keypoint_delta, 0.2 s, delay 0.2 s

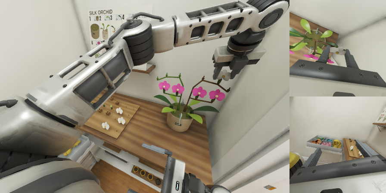R -15 341 115, -94 -2 34, 31 -42 85, 110. L 318 155 367, 27 88 38, 95 -18 -27, 46. Base. Head 33 35. Camera 521, 0 57 82, 100 0 0

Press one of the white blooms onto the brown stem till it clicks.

R500500500 L500505499489502505507497499 B500500500
